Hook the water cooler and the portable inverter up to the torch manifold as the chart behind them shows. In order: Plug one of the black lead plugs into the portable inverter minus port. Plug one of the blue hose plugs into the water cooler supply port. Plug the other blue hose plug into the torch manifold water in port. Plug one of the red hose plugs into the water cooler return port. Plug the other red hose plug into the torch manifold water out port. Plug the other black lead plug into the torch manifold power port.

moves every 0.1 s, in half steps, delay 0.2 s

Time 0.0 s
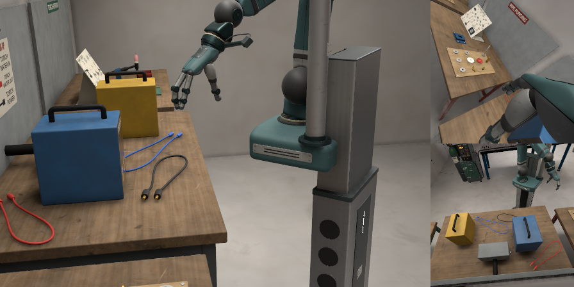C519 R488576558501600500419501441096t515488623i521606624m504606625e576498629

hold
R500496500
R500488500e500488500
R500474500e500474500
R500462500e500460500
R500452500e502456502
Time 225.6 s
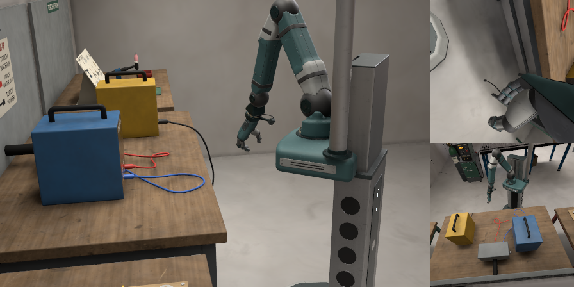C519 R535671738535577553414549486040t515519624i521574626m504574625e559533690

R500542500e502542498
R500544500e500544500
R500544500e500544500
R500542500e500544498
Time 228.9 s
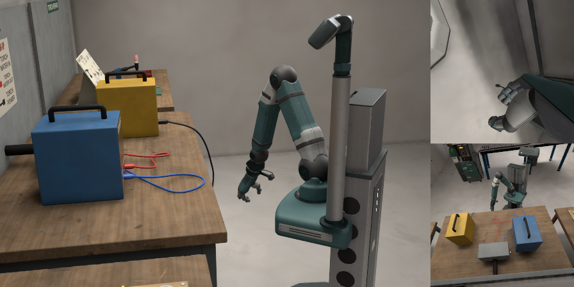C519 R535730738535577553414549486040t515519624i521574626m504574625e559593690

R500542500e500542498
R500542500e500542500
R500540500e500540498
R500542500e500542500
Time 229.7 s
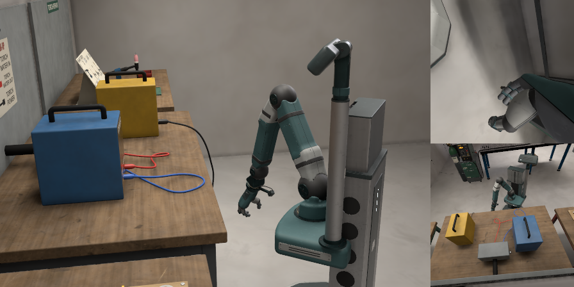C519 R535747738535577553414549486040t515519624i521574626m504574625e559611690

R500540500e500542498
R500540500e502542498
R500536500e505540493
R500528500e507532491
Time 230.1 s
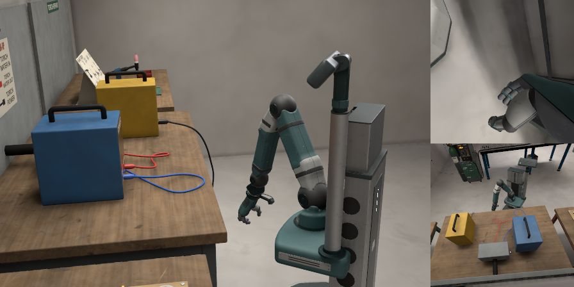C519 R535757738535577553414549486040t515519624i521574626m504574625e559620689

R500518500e503522493
hold
hold
hold
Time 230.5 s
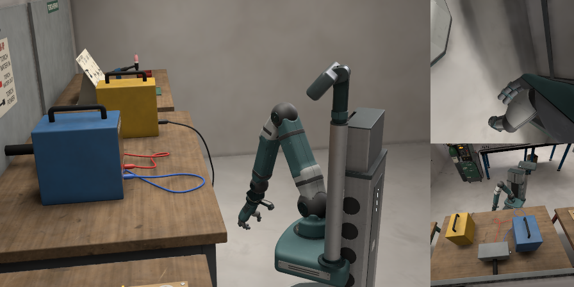C519 R535761738535577553414549486040t515519624i521574626m504574625e560624688

R490508502505498503500t500499500i500501500m500501500
R480514503511494508500
R470524503520490513500m500501500
R462528504527486516500
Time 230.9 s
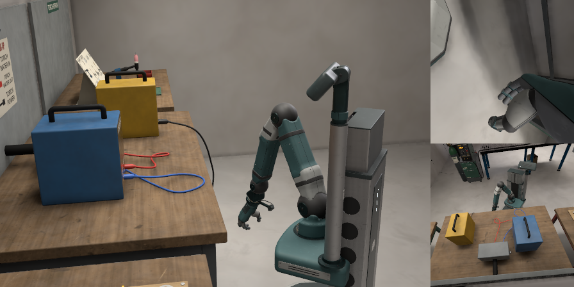C519 R534762738534576555413548486041t515519624i521575626m504575625e559625689

R454534503529484518500
R450538504532484521500
R446542502532484521500
R444544503532484523500
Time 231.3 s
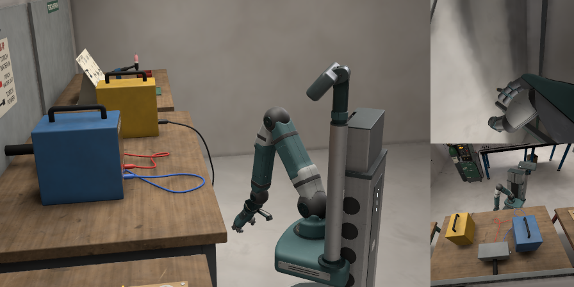C519 R524769741517566573409539486042t515519624i521575626m504576625e549633697

R442546503534484525500
R438550503536484527500
R432558502539484528500
R426566503539484530500
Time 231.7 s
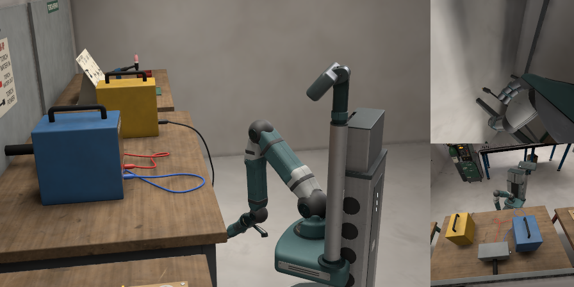C519 R513776742502551586406529485042t515518624i521575626m504576625e534653706

R422572508539486530500
R427570509537488529500
R443558513528492522500
R463542512518496513500
